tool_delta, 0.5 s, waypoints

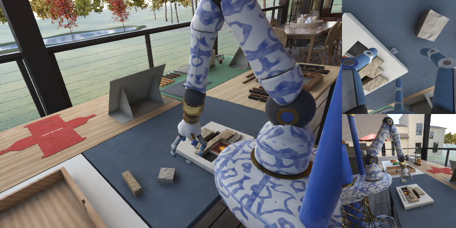R 12 518 687, -17 98 14, -90 -21 38, 104, tips 0 -60 146, 52 30 146, -52 30 147. Base. Camera 600, -4 46 89, 100 10 0

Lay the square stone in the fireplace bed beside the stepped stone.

R605560531523510474500t500500500i500499501m500500500 B500500500
